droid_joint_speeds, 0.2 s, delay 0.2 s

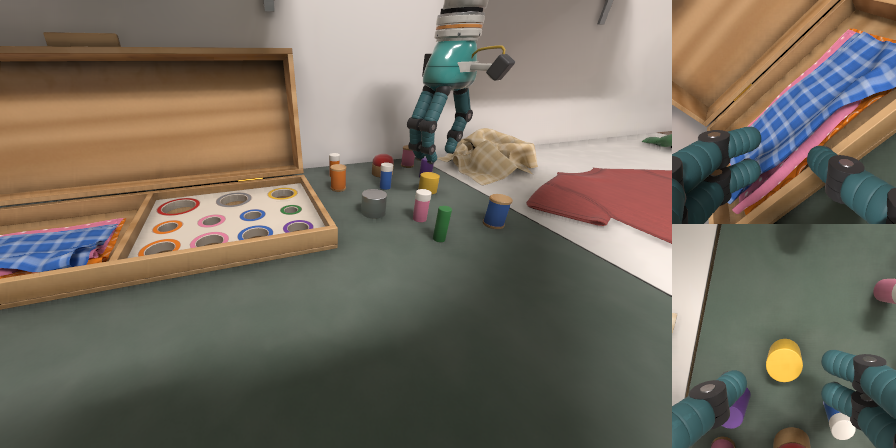R joints 77 74 -52 86 85 -89 -75, 545 -380 79, 0 -1 -100, -23 97 -1, 47, tips 0 -33 146, 12 32 147, -12 32 147. L joints 15 3 8 139 11 -70 39, 485 243 84, 88 -10 -47, -41 -66 -63, 29, tips 0 24 145, 12 -23 147, -12 -23 147. Torso joints 414. Base. Head -24 30. Camera 183 -37 209, 79 -35 -50, -41 -91 0

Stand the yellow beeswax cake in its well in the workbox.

[-0.02, -0.07, -0.02, -0.09, -0.05, 0.04, -0.04, 0.62, 0.000, 0.000, 0.000, 0.000, 0.000, 0.000, 0.000, 0.000, 0.000, 0.00, 0.00, 0.00, 0.00, 0.00, 0.00, 0.00, 0.76, 0.000, 0.000, 0.000, 0.000, 0.000, 0.000, 0.000, 0.000, 0.000, 0.000, 0.000, 0.000, 0.00, 0.00, 0.00]
